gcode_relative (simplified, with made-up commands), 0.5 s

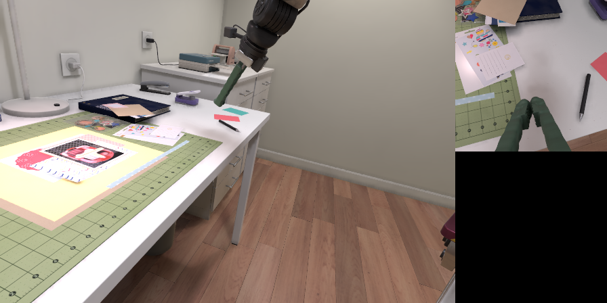R 111 -692 876, 6 -50 -86, -86 -46 20, 0. Camera 566 -112 1036, -61 -69 -39, -78 61 13

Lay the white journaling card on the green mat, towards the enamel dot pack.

G91 G1 X39.9 Y-65.3 Z-25.9 A-6.6 B-6.8 C-17.3 S0.0
